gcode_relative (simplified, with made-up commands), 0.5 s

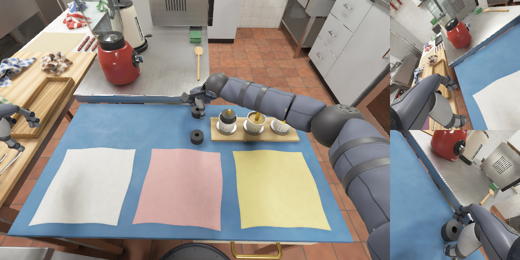R 659 -11 889, 0 0 -100, 91 42 0, 65, tips 15 7 124, 24 87 125, 7 87 125, -10 40 66, -22 39 59. L 433 470 1021, 0 0 -100, -100 -8 0, 66, tips 15 -6 125, 23 -87 125, 6 -88 126, -10 -40 66, -22 -39 60. Base. Head 0 52. Camera 125 0 1437, 62 0 -79, 0 -100 0

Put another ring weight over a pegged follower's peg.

T1 G91 G1 X0.0 Y0.0 Z0.0 A0.0 B0.0 C0.0 S49.2
T1 M100 (thumb) 0.0 8.3 0.1
T1 M100 (index) 0.0 -9.7 0.0
T1 M100 (middle) 0.0 -8.9 0.0
T2 G91 G1 X0.0 Y0.0 Z0.0 A0.0 B0.0 C0.0 S66.2
